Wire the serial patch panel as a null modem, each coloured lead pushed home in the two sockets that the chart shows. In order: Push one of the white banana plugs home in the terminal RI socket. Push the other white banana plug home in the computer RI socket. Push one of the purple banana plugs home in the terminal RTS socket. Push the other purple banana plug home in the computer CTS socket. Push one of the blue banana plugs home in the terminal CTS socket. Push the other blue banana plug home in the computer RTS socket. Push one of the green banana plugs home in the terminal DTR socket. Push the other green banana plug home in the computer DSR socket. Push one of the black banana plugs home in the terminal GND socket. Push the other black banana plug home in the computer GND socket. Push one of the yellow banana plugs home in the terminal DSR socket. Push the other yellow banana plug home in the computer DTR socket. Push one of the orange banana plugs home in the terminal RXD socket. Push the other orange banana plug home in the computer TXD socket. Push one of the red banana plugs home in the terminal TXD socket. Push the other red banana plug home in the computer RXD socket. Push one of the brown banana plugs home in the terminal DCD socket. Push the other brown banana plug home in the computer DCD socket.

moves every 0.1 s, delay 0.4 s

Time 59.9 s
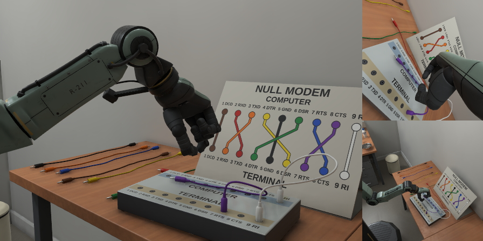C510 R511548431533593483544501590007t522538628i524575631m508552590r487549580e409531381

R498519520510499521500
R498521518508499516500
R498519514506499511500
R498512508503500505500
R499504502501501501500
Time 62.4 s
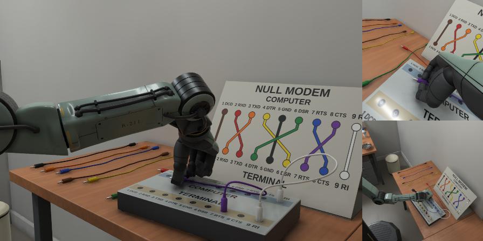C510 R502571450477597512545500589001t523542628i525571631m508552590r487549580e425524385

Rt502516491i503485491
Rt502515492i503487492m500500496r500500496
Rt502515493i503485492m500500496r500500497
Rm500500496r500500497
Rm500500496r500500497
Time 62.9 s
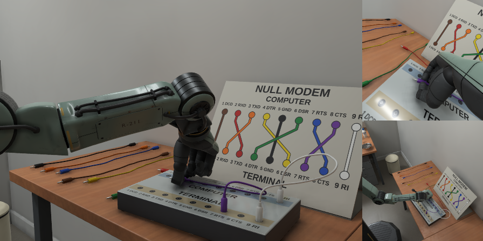C510 R502571450477597512545500589000t522543627i525568630m508552587r487549577e425524385

Rm500500496r500501497
hold
R500495500500500498500t502515492m500500496r500501497
R500483499499499494500
R503473497497498489500
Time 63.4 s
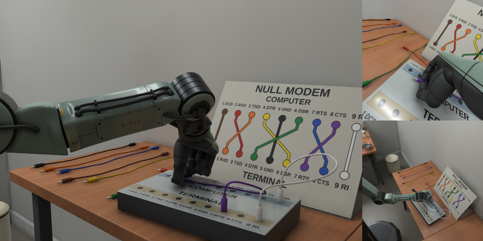C510 R502571450477597512545500589000t522544627i525567630m508552581r487549572e425524385

R507470493496496482500m500502498r500501498
R510472489495495478500
R513476488494495476500
R514478487494494476500
R514479487495494476500
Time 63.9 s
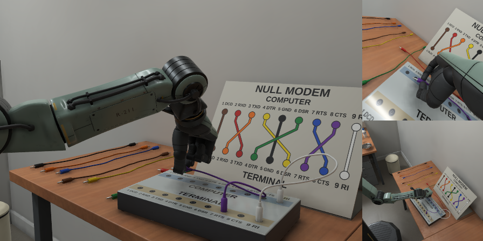C510 R504562449490599509543496590000t522544628i525567630m508552577r487550569e423525384

R514479487495495476500
R513479487494495476500
R513480487494495476500
R514480486495495475500
R515481486495495475500
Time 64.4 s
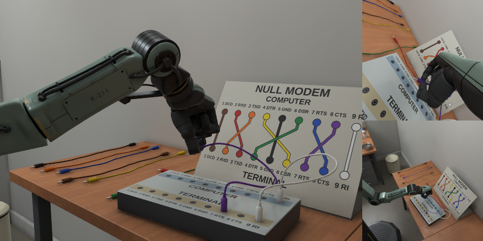C510 R513549441535594500529489595000t522544628i525567630m508554575r487551568e415529382

R516481486494495476500
R520483483494495476500
R529486477495495476500
R539492472496495479500
R547499468497496485500
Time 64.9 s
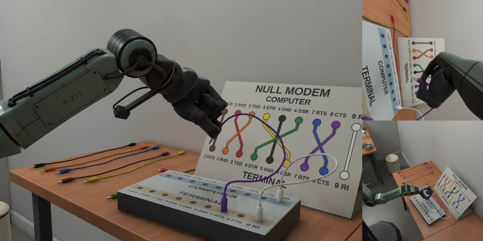C510 R523536433574567497514489598000t522544628i525567630m508554575r487551568e406532378

R549506469497498489500
R548514474497499490500
R531523490498499492500
R499531515499499496500
R477539530
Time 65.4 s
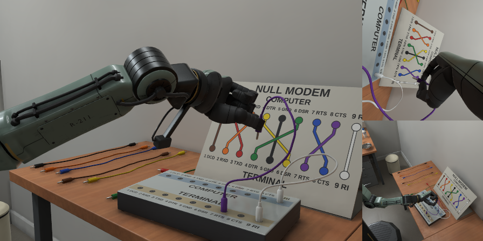C510 R544530419593536500503494600000t522544628i525567630m508554575r487551568e409532374

R474545528
R481543518
R490534509
R496522503
R498509501
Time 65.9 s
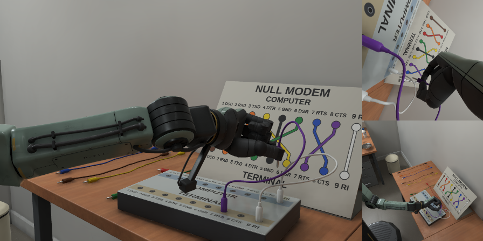C510 R549546422596527500501497600000t522544628i525567630m508554575r487551568e412531374

hold
hold
hold
hold
R501504500500499497500
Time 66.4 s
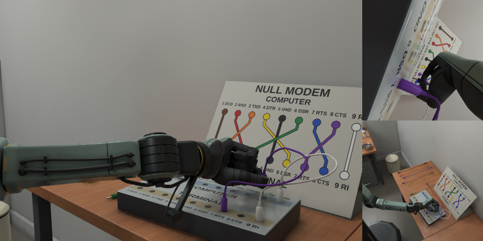C510 R545559425596527500501497600000t522544628i525567630m508554575r487551568e408532375

R501508500500500495500
R501509500
R500507500
hold
hold
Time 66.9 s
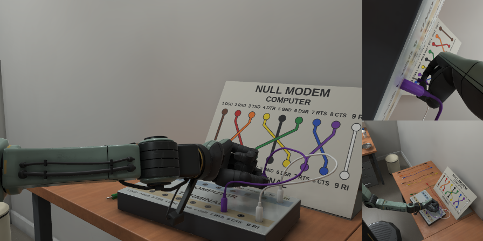C510 R545560425597524501500497600000t522544628i525567630m508554575r487551568e408532375

R500501500t503515492i503485490r500501500
hold
R500502500
R500505500
R500508500
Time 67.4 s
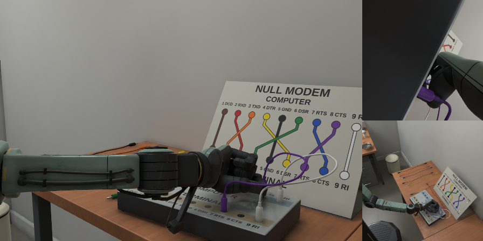C510 R545563425597523500501496600000t522544628i525567630m508554575r487551568e408532375

R500508500
Rt503511495i503488493
R500502500t501504499i501496498
R500501500t500499500i499500500
R500501500i498501500
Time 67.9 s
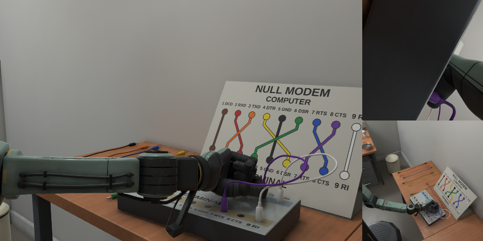C510 R545564425597523500501496600000t522544627i525567630m508554575r486552568e409532375

Rt500499500i499501500
Rt500499500i500501500
Rt500496500i499503500
Rt500493501i499507500m500499505r500498504
Rm500499507r500497507
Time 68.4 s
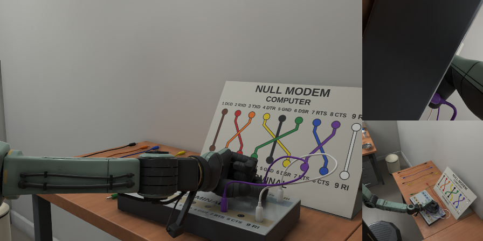C510 R545565425597523500501496600000t522543628i524569631m508554575r486552568e409532375

Rt500498501m500500507r500497508
R500499500i500501500m500500507r500499507
R500493500m500500506r500500505
R500487500t500502500i500498500m500499506r500500504
R499487500t500502499i500498499r500500502
R499489500t501506497i501494497m500499500r500500499
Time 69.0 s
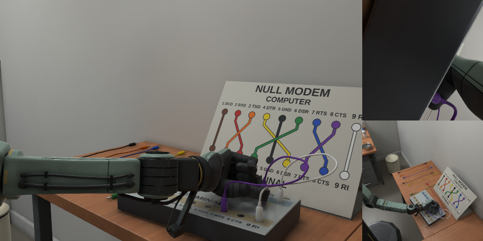C510 R546564425597523500501497600009t522536629i524576631m508553582r487549574e409532375

R500493500t500501500i500498500m500500501r500500501
Rt500501499i500497499r500500499
Rt501505498i501494498m500500498r500500497
Rt500500501i500499501m500500501r500500501
Rt500502502i500497502
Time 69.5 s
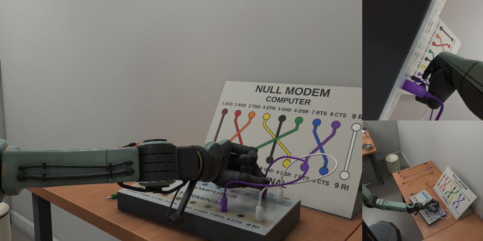C510 R545559425597523500501497600004t522539628i524573630m508552589r487549579e408532375

Rt499502502i500498502
Ri501496501
Rt500504500i501495500
Rt500504500i500495500
Rt500504500
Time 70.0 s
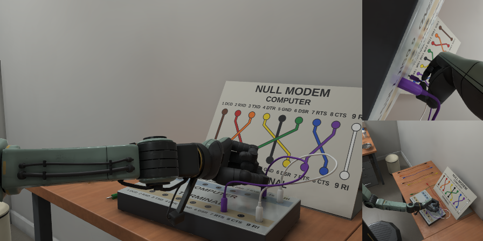C510 R545558425597523500501497600000t523542628i524569630m508552589r487548579e408532375

Rt500504500i500495499
R500501500t500505500i501495498
R500505500t500502500i500498499
R500508500t501507496i502492495m500500498r500500498
R499512500t502513491i503486490m500499496r500500496
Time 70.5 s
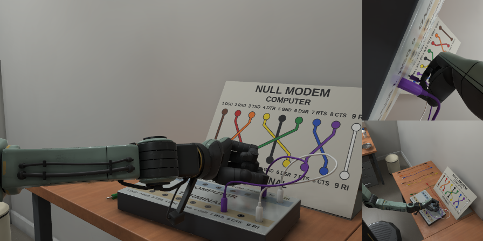C510 R545558425597523500501497600000t522547629i525564632m508552590r487548580e408532375

R499516500t504518488i504481487
R499515500m500500496r500500496
Rt503515490i503483489m500500496r500500497
Rt503513492i503486491m500500496r500500497
Rt502510494i502489493m500500496r500500497
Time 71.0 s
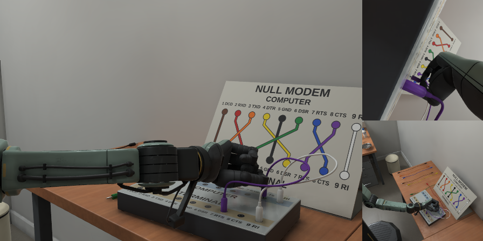C510 R545560425598522500501496600000t521548629i525564632m508552588r487549578e408532375

Rt502507496i502491495m500501497r500501497
R500508500t502505497i502493496m500501499
R500503500t502502498i501497497m500501502r500500501
R500499500t501496499i499504498m500500506r500499506
R500499500t501492500i499509499m500500508r500499507
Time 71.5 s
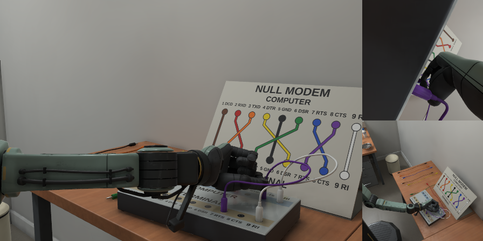C510 R545561425598522500501496600000t521549629i525564631m508552582r487549573e409532375

R499499500t501499501i499502500m500500503r500500506
R496496500t500498501i499503501m500500503
R491493500t500496500i499504500m500500502
R487486500t500493500i499506500r500500501
R485480501
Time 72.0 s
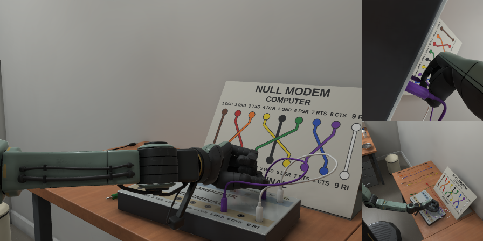C510 R545561425597523500501497600000t522545628i525567630m508552586r487548576e408532375

R481478505499499503500
R476480509498498506500i500501500
R474482511498497507500
R471486516497497510500
R466492522495496516500
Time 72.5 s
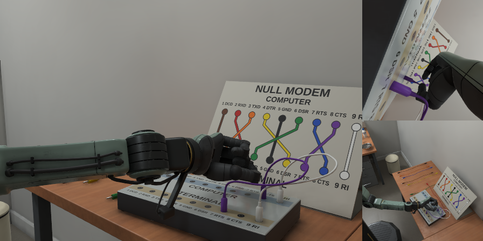C510 R540555426597523500501497600006t522538629i524574631m508553589r487549580e402533374

R461495527493494519500
R458496531493493521500
R455497534492493523500
R454497535492493524500
R454498535492493524500
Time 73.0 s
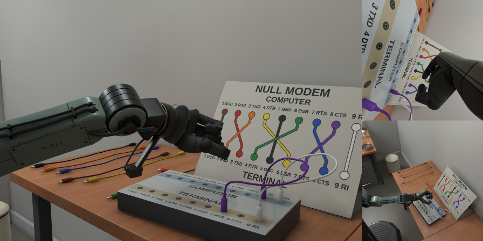C510 R524547434591541504495502600008t522537629i524575631m508553589r487549580e396535374

R454500536492493524500
R454502537493493523500
R453504537493493522500
R453506536494493521500
R453508536494494520500
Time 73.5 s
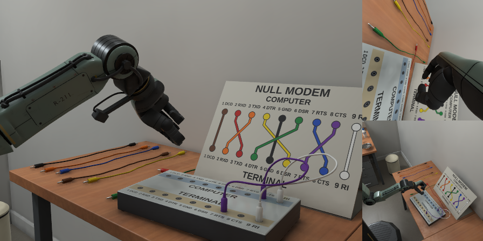C510 R498547452566575504480512597008t522537629i524575631m508553589r487549580e402533381

R453510536494494519500
R453511537495494519500
R454512537495494518500
R454513536495494518500
R453513536495495518500
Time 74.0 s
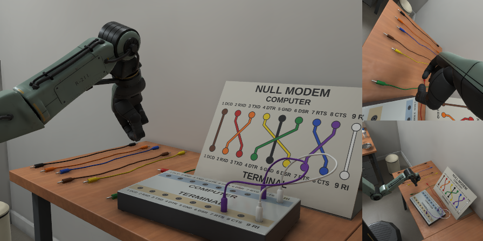C510 R471551471533595498465514592008t522537629i524575631m508553589r487549580e410528395

R453514536496495518500
R457515534496495518500
R466517527496495516500
R474518521497495514500
R479519518498496513500
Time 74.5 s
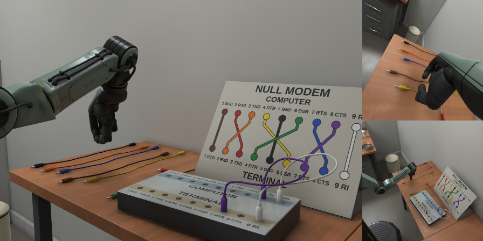C510 R444558490501599488452511587008t522537629i524575631m508553589r487549580e412522409

R484518514498497512500
R489515510498498509500
R494509505500499505500
hold
hold
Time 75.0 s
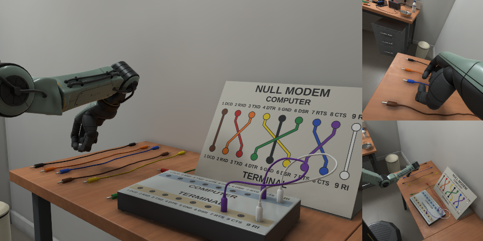C510 R426567503475594478442504581008t522537629i524575631m508553589r487549580e415513422

hold
R497503499501497499500
R493508496503493497500
R490512493504489496500
R488513491505487495500
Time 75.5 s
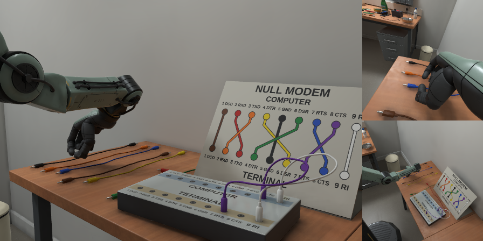C510 R422571506467591476440500580008t522537629i524575631m508553589r487549580e417509427

R489513492504489496500
R492514494503492497500
R496512498502496498500
R499511499501498499500
R500506500
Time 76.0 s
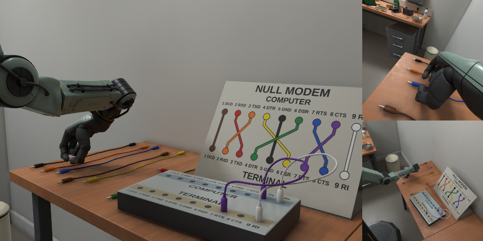C510 R419576503476594477429499570008t522537629i524575631m508553589r487549580e414511426

R500502500
hold
Rt500502500i500498500
Rt500505500i500495500
hold
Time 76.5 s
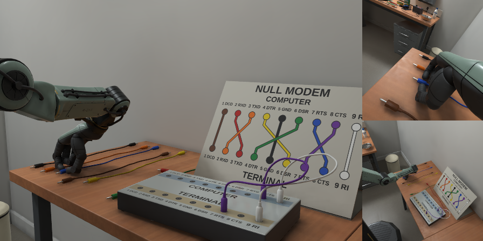C510 R417582501481596478423499564007t522537629i524575631m508553589r487549580e412512425

Ri501495500
Ri501495500
Rt500497500i500498500
Rt501503498i501495497m500500499r500500498
Rt501510494i502490493m500500496r500500496
Rt502517492i503486491
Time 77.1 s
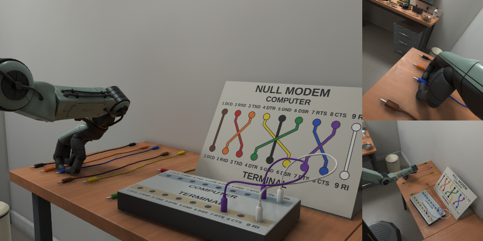C510 R417582501481596478423499564001t522542628i524571631m508553589r487549580e412512425

Rt502514494i502489494m500500496r500500496
Rt501510496i501491496m500500496r500500497
Rt501506498i500494498m500500496r500500497
Rm500500496r500501497
R500499500m500500496r500501497
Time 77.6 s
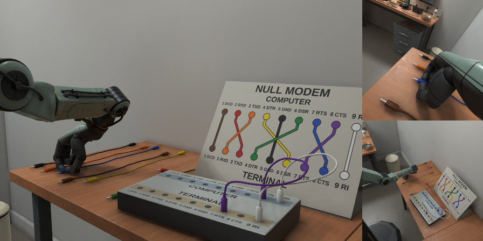C510 R417583501481596478423499564000t522543627i525567629m508553586r487549577e412512425

R499491498500502497500t501508497i501492496m500500496r500501497
R499482496501504494500t501506498i501494497m500500497r500501497
R499478493501505493500t501507497i501493496m500501497r500501497
R500479488501505493500t501509496i502491495
R501482484501505492500t501511495i502489494r500501498
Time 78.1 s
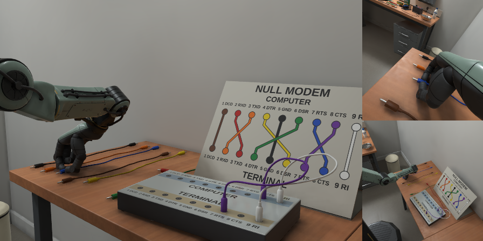C510 R417582501481596478423499564000t522543627i525567630m508553581r487549572e412512425

R501484482501505492500t502513494i503488493
R500483482501505492500t502514492i503486491
R500481480502506491500t502515492i503485491
R501479476502507489500t502516491i501483490
R501479473501508488500
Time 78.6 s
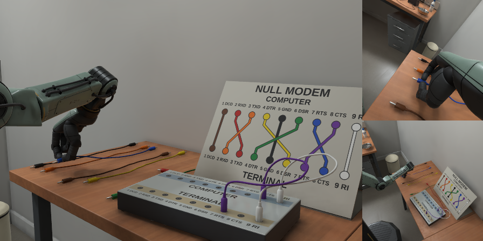C510 R417572497493598482430508571000t523544628i525567630m508554576r487551568e405522414

R501478472501508488500
R501476469502508487500
R501474467502509486500
R502472465502510485500
R502470461502511483500
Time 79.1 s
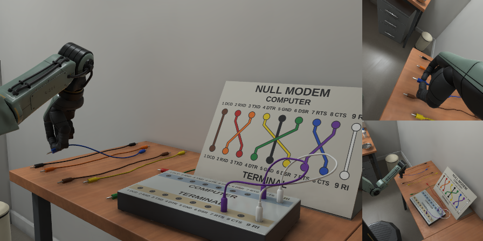C510 R419561484510599486442517580000t523544628i525567631m508554576r487551567e397530400

R503468459502512481500
R509467463503513479500
R517467468503514478500
R527470477502515478500
R535474488503515478500
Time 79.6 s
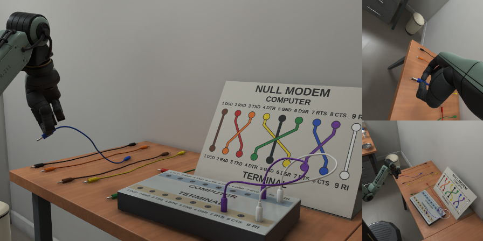C510 R420545465534593488465525590000t523544628i525567631m508554576r487551567e387535385

R543476497503514478500
R549477503503514478500
R552478505503514477500
R552479506503514477500
R552479506503514477500
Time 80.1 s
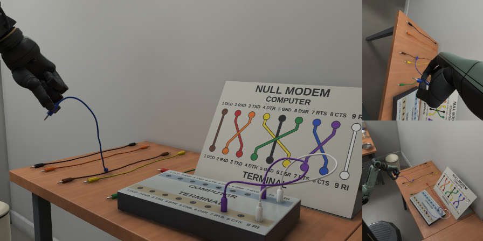C510 R433527449564575480501525597000t523544628i525567631m508554576r487551567e382536376

R553479506504513477500
R555480501503512479500
R556483493502510483500
R556486482502505489500
R554490472501501494500
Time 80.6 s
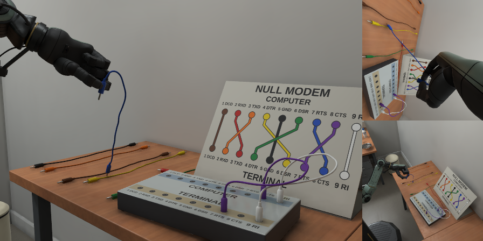C510 R462514450581547464535511593000t523544628i525567631m508554576r487551567e384535382

R552492466500500497500
R550496464
R546508464
R540522463
R530538465
